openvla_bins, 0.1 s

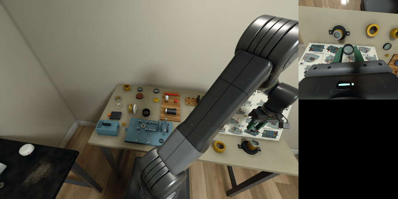R 529 142 681, 0 71 71, -100 0 0, 34. Base. Camera 751, 0 -71 -70

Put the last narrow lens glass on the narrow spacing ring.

139 136 127 128 128 128 1 128 128 128
